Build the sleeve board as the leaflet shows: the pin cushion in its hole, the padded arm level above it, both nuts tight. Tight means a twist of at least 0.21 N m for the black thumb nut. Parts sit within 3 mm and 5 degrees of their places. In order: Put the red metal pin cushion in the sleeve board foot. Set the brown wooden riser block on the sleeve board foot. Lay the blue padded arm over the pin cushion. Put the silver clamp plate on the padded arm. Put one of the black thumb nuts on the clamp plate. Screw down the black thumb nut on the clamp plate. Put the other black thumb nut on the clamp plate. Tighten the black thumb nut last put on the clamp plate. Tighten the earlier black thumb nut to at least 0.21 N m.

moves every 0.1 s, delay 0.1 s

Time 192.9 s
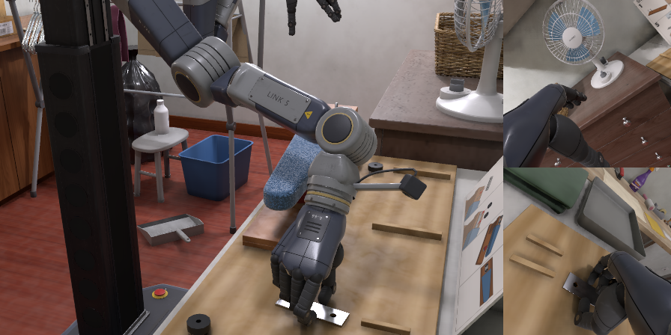C523 R521618405500600500449500414013t517527606i518565608m506544572r490540563l479539557e481557486 L538559618532594488412534533096t515512623i521394624m504394625r487393622l472396602e469580602

R499492501m500500497e504497503
R499489500m500500497r500500497e505496503
R499487500m500500497r500501497l500501498e504498502
R499479501
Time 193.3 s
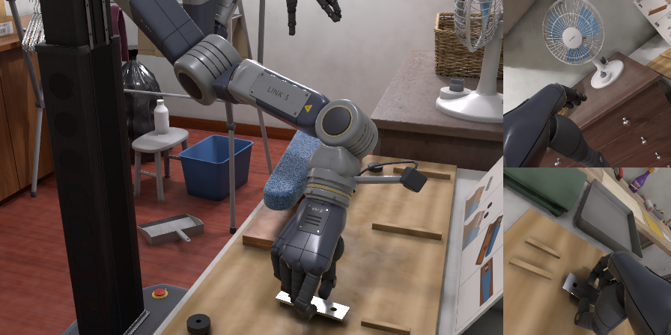C523 R521615405500600500450500414013t517527607i518565608m506544568r490540560l479539555e482557487 L538559618532594488412534533096t515512623i521394624m504394625r487393622l472396602e468580602

R500469501m500500497
R500459501m500501498r500501499l500501499
R500453503
R500452512
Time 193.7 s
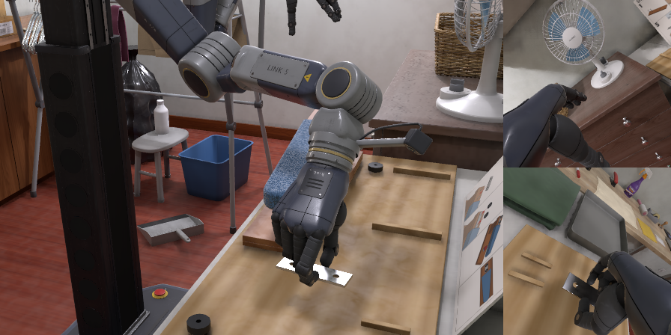C523 R521601405500600500450500414013t517527607i518565608m506544565r490541558l479541553e484556489 L538559618532594488412534533096t515512623i521394624m504394625r487393622l472396602e469580602

R502457522500498501500r499501499
R504469528500491501500
R505481531500484500500
R505490536500481500500
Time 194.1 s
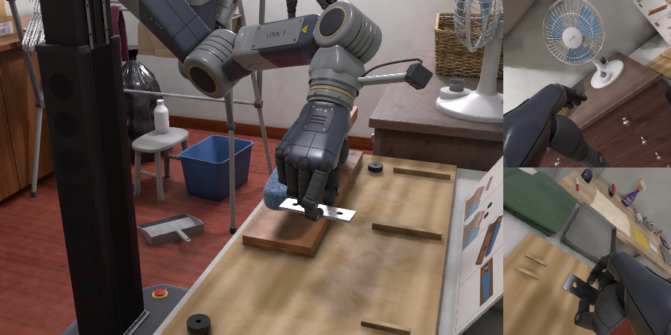C523 R523585414500600500458500409013t517527607i518565608m506545565r490542558l479541552e485556495 L538559618532594488412534533096t515512623i521394624m504394625r487393622l472396602e469580602

R505493540500480500500
R506496544501480500500
R507497546501481500500
R507498547500481500500e480513522
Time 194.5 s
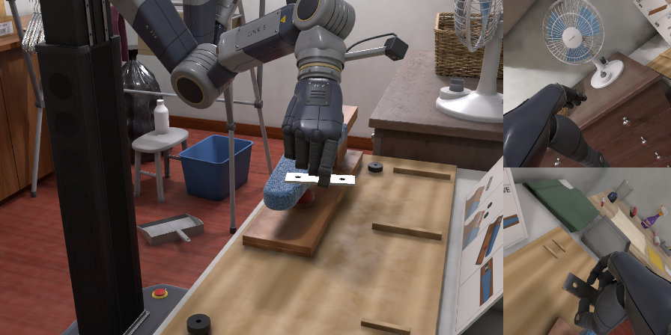C523 R526582435500600500490500401013t517527607i518565608m506545565r490542557l478541552e475566508 L538559618532594488412534533096t515512623i521394624m504394625r487393622l472396602e469580602

R507498548500480500500
R507498548501480501500
R507498547501481501500
R507499547501481500500
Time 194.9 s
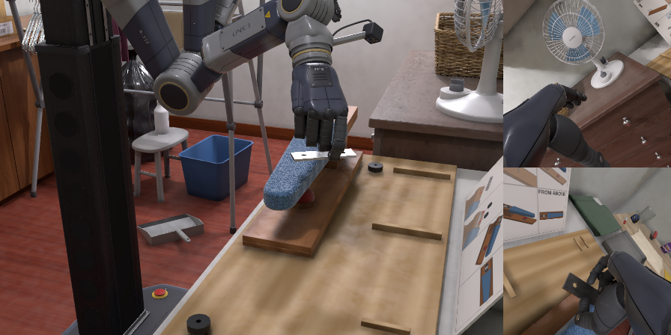C523 R529582453500600500516500401013t517527607i518565608m506545565r490542557l478541552e468570515 L538559618532594488412534533096t515512623i521394624m504394625r487393622l472396602e468580602

R507498547501480500500
R507498547500480500500
R507498547500480500500
R507498547501481500500
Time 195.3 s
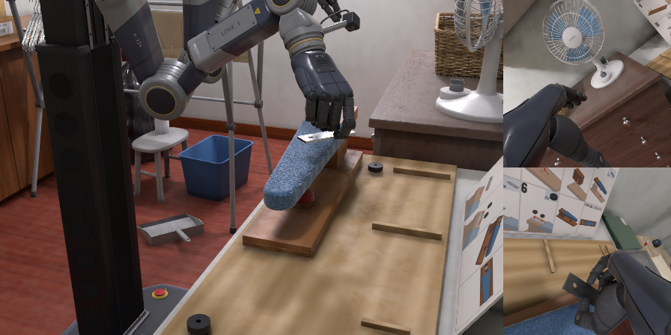C523 R532581474500600499545499411013t517527607i518565608m506545565r490542557l478541552e460573518 L538559618532594488412534533096t515512623i521394624m504394625r487393622l472396602e468580602

R507498547501481500500
R507498547501480500500
R507498547501480500500
R507498546500481500500
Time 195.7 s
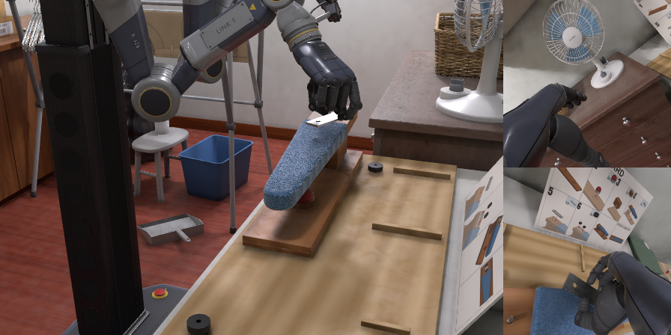C523 R536580497500600500572500430013t517527607i518565608m506545565r490542557l478541552e454575520 L538559618532594488412534533096t515512623i521394624m504394625r487393622l472396602e468580602

R507498545500481500500
R506499541501480500500
R505499536501481499500e498500506
R504501532500484500500
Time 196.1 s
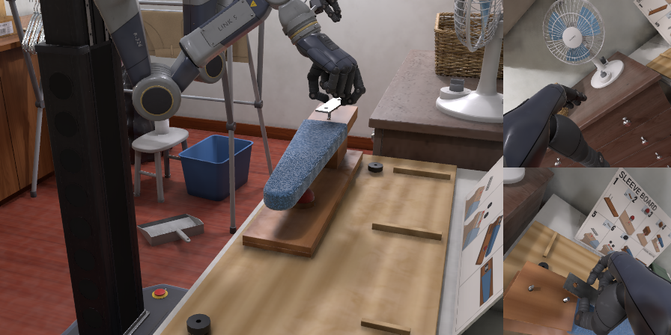C523 R539580514500600500587500451013t517527607i518565608m506545565r490542557l478541552e454575521 L538559618532594488412534533096t515512623i521394624m504394625r487393622l472396602e468580602

R504502528500487500500
R503505522
R501508515501498499500
R500506507
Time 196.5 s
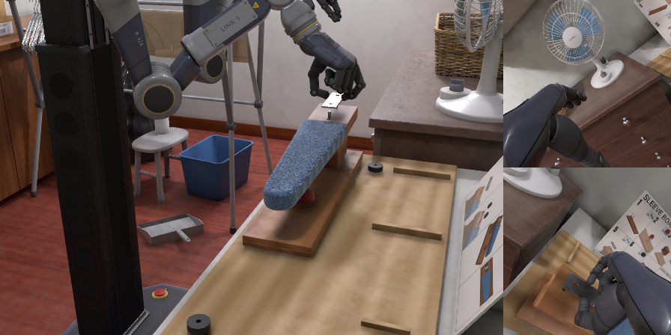C523 R541583525500600500594500465013t517527607i518565608m506545565r490542557l478541552e453575523 L538559618532594488412534533096t515512623i521394624m504394625r487393622l472396602e469580602

hold
hold
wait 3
R498498499
hold
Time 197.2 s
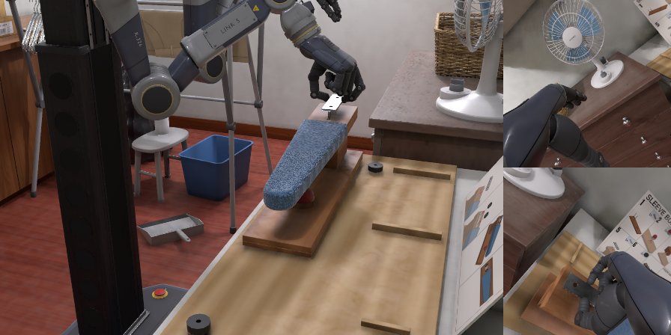C523 R541583526500600500594500465013t517527607i518565608m506545565r490542557l478541552e452575522 L538559618532594488412534533096t515512623i521394624m504394625r487393622l472396602e469580602

hold
hold
R498503499
R498505498500501501500
R498506498
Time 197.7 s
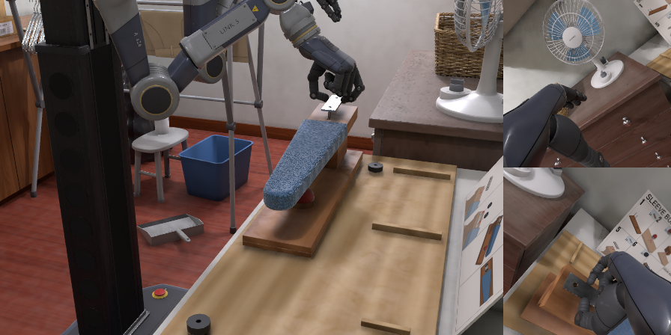C523 R541584526500600500594500465013t517527607i518565608m506545565r490542557l478541552e452575522 L538559618532594488412534533096t515512623i521394624m504394625r487393622l472396602e469580602

R499505499
R499504500
R498504500
hold
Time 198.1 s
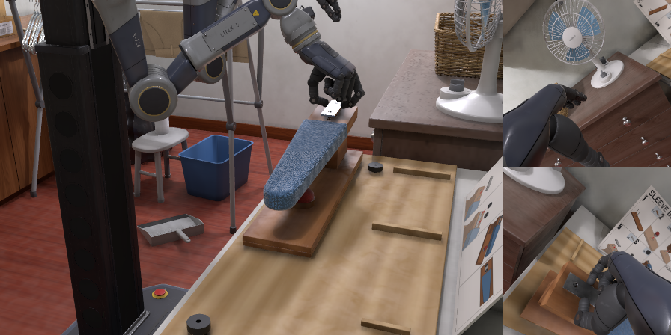C523 R541586525499600500593501464013t517527607i518565608m506545565r490542557l478541552e451576522 L538559618532594488412534533096t515512623i521394624m504394625r487393622l472396602e469580602

Rt501503498
hold
hold
R499503500
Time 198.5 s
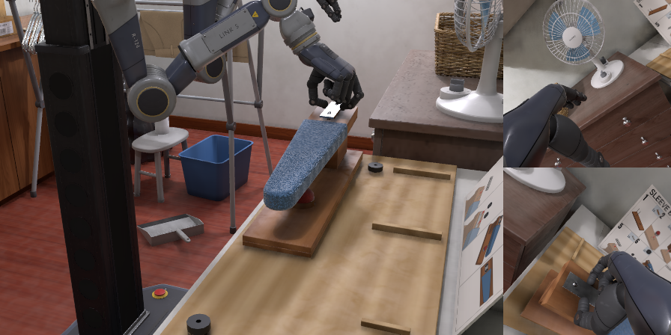C523 R541587525499600500593501464013t518527607i518565608m506545565r490542557l478541552e451576521 L538559618532594488412534533096t515512623i521394624m504394625r487393622l472396602e469580602

R499506500
hold
R499501499
hold
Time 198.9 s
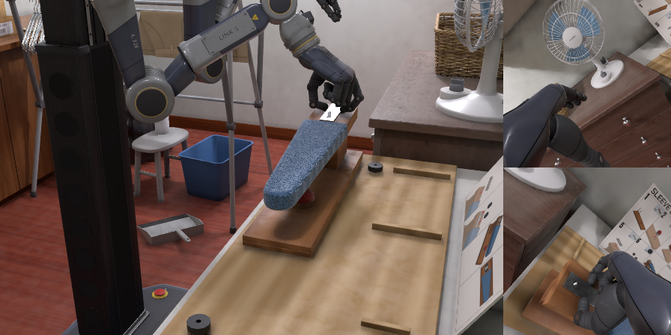C523 R541588525499600500593501464013t518527607i518565608m506545565r490542557l478541552e450576521 L538559618532594488412534533096t515512623i521394624m504394625r487393622l472396602e469580602

hold
Rt500501499i500498499
Rt499500500i500499500
Rt500498500i500502500
R499499500t500497500i500503500
R498491500t500495500i500505500
R498482500t499494500i499507500m500499502r500500502l500500502
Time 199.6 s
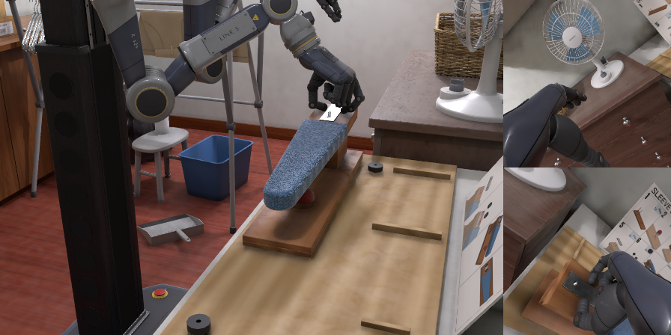C523 R541587525499600500593501464018t518524607i518568608m506545565r490542557l478541552e451576521 L538559618532594488412534533096t515512623i521394624m504394625r487393622l472396602e469580602

R499479499t499496500m500499505l500500503
R499481500m500500506r500498506l500499503
R499489500m500500506r500499505l500500503
Rm500500505r500499505l500500502
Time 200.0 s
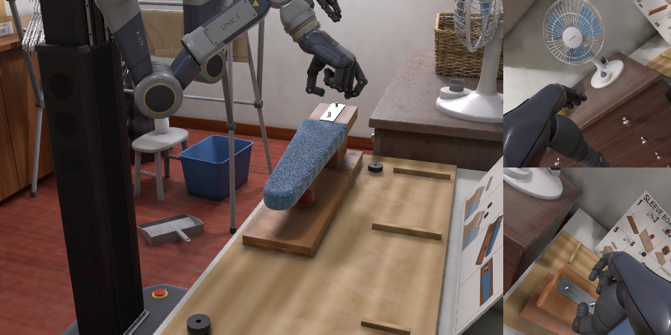C523 R541580526499600500593501464024t517520607i517574608m506544570r490541562l478540555e454575523 L538559618532594488412534533096t515512623i521394624m504394625r487393622l472396602e469580602

R499499499r500500502l500500502
Rr500500502
hold
Rt500499503i500503505m500500504l501500501
Rt501491513i501513514m499505523
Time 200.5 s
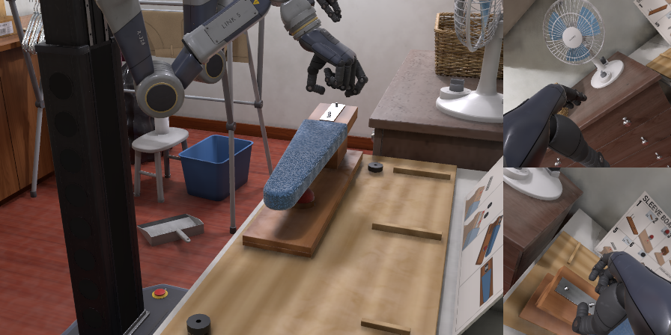C523 R541580525499600500593501464025t517519607i517575609m506543575r490540566l478540558e454574523 L538559618532594488412534533096t515512623i521394624m504394625r487393622l472396602e469580602

Rt500479517i503524516m499528544l501499501
Rt499472512i504525509m500554544
Rt500479504i505514503m501552527
Rt498488499i505507500m501537507l500499501
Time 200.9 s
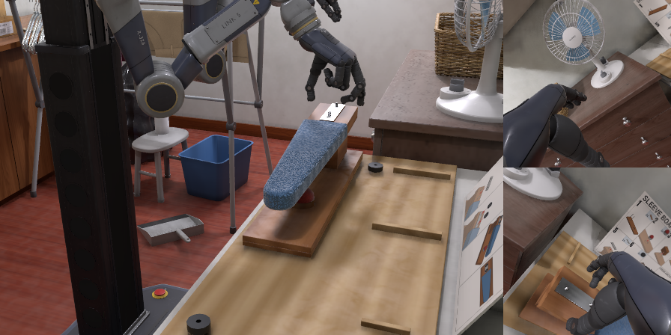C523 R541580525499600500593501464081t517495624i520601625m505581623r490540566l479540559e454574523 L538559618532594488412534533096t515512623i521394624m504394625r487393622l472396602e469580602

Ri503503500m501516500
hold
hold
R505493498t500509501i500493501m500494500
